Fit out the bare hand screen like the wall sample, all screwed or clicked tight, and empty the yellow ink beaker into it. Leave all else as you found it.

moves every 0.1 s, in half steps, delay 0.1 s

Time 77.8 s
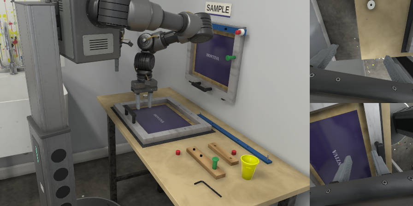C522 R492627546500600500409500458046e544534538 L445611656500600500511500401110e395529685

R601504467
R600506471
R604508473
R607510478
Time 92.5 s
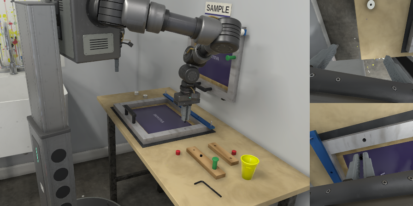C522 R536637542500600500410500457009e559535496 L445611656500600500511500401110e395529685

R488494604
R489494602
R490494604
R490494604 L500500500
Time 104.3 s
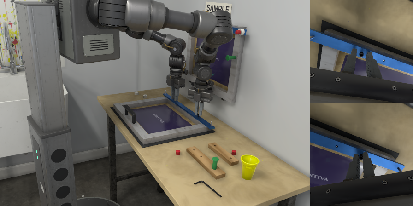C522 R555640560500600501587500450009e557531513 L529642614500600500555500416022e476545620

R500506500 L500500500500500500478
R500514498
hold
hold
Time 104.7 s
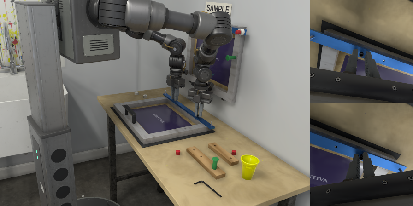C522 R555642560500600501587500450009e556532513 L529642614500600500555500416010e476545620

hold
hold
hold
R500502500498544500500 L500502500500544500500
R500502500498588500500 L500502500500588500500e504476499
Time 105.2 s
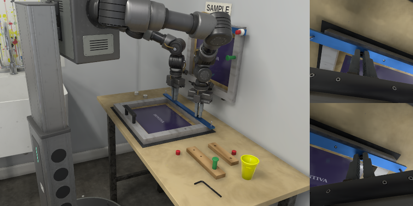C522 R555642560500600500585500447009e556532513 L529642614500600500552500414009e476545620

R500502500500608500500 L500502500500608500500
R500500500500608500500 L498502500502608500500
R500500500500606500500 L498500500502606500500e502494502
R500500500500608500500 L498500500500608500500e500504502
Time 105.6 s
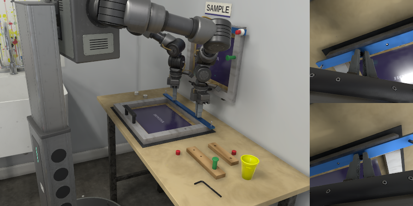C522 R555642560500600500523500403009e556537510 L529642614500600500476500403009e477540621

R500500500500608500500 L498500498500608500500e500506500
R500500500500608500500 L498500498500606500500
R500500500500608500500 L498500498500608502500e501502496
R500500500500608500500e497516491 L498500498500608502500
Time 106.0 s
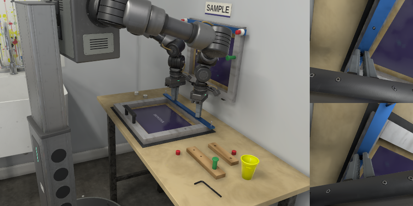C522 R555642560500600499445500416009e555542507 L530642614500600500413500450008e477539621

R500500500500608500500 L498500498500608500500e502500500
R500500500500608500500 L498500498500608500500e500504500
R500500500500606500500 L498500498500606502500e499504496
R500500500500606500500 L498500498500608502500e498502498
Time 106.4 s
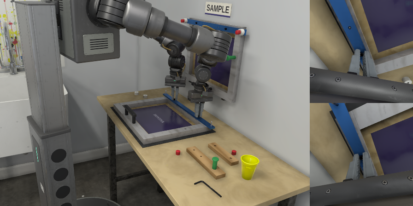C522 R555642560500600500402499481009e554546505 L530642614500600500404500528008e477540621

R500500500500608500500e497510495 L498500498500610500500e500502502
R500500500500602500510 L498500498500602500510
R500500500500564500507 L498500498500562500508e500500500
hold
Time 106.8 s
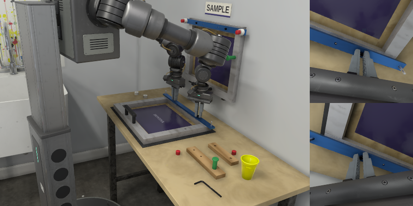C522 R555642560499600500415500553017e553550504 L530642614500600500449500586009e477539620

L498500502500502500500
R498500500500492500500 L500500502500492500500
R498500500500456500500e505486505 L500498502500456500500
R500500500500414500500 L500498500500416500500
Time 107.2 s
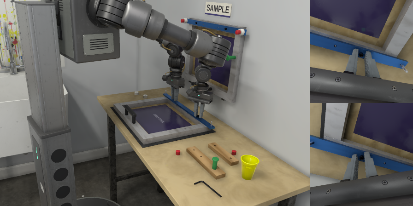C522 R555642560499600500414499551016e553550504 L529642614500600500447500585016e477540621

R500498500500396500500 L500500500500396500500
R498498500500392500500 L500500500500392500500
R500498500500392500500e506472513 L500500500500392500500
R500500500500392500500 L498500500500392500500
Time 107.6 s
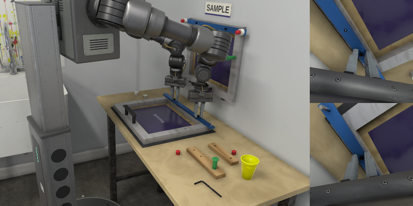C522 R555642559500600500403499477016e555546506 L530642614500600500403500524016e476544620

R500500500500394500500 L498500500500394500500
R498500500500392500500 L498500500500392500500
R500498500500392500500 L500498498500392498500
R500498500500392500500e504472515 L500500500500392498500
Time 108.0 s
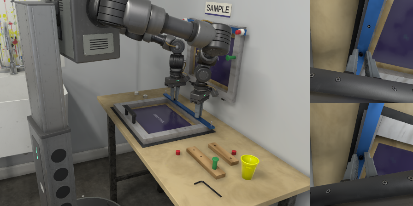C522 R555642559500600499448499414016e556541508 L529642614500600500415500447016e475548619

R500500500502392500500 L500500500500392500500
R500498502502392500500 L498500500498392500500
R500498500500392500500 L500498500500394500500
R498500500500392500500 L500498502500394500500
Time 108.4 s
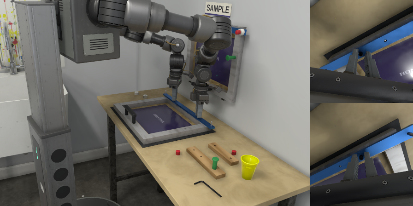C522 R555642560500600500526500404016e556535511 L529642613500600500480500402016e474551619

R500500500500394500500 L500500500500394500500
R500500500500400500500e500486510 L500500500500398498500
R500498500500436500500 L500500498500436500500e496502501
R498500498500476500500
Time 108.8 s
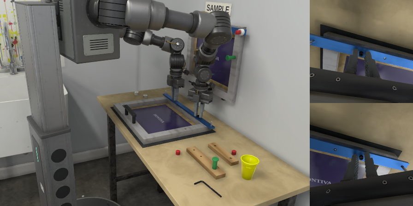C522 R555642560500600500585500447016e556531514 L529642613500600500552500414016e473553619

L502498500500498500500
R500500498500500500484 L500500500500500500484
hold
hold
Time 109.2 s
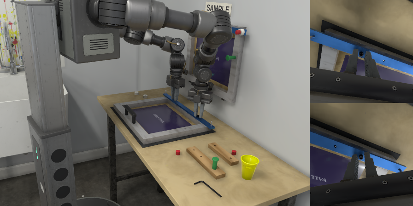C522 R555642559500600500587500451014e556531514 L529641614500600500555500417015e473552619

hold
R500500500500508500500 L498500500500508500500
R500500500500546500500 L498500500500546500500
R500500500500586500500 L498500500500584500500
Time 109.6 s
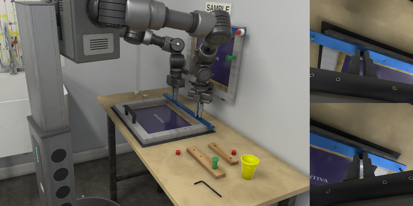C522 R555642559500600500584500445009e556531514 L529641614500600500550500413009e473552619

R500500500500604500500 L498500500500604500500
R502500500500606500500 L500500498500606500500
R502500500500608498500 L498500498500608500500
R502500500500608498500 L498500498500608500500
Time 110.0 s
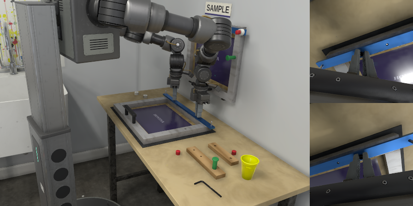C522 R555642560500600500522500403009e556536510 L529642614500600500476500403009e473551619

R502500500500608500500 L498500500500608502500
R502500500500608500500e497518493 L498500498502608502500
R500500498500608500500 L498500498502608500500
R500500498500608500500 L498500498500608500500e507482505
